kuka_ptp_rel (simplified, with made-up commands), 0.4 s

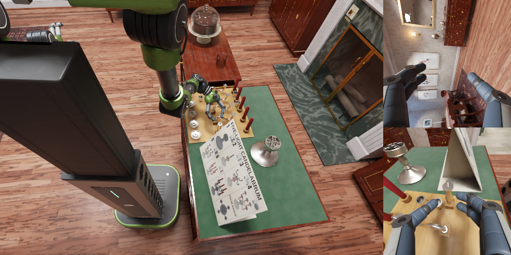R joints 17 3 66 -65 -86 -134, 280 -460 905, -76 -31 -56, -38 93 -1, 34, tips 0 -26 145, 12 25 146, -12 25 146. L joints 14 -19 140 0 -81 0, 502 326 1232, 95 24 -18, -17 -4 -98, 80, tips 0 49 146, 12 -48 147, -12 -48 147. Torso joints 824. Base. Camera -368 -304 1817, 53 -1 -85, 2 -100 2

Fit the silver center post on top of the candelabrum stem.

R: PTP_REL {A1 -1.02, A2 0.29, A3 -6.13, A4 -2.78, A5 2.69, A6 3.38}
R: GRIP(35.5)
L: GRIP(79.9)
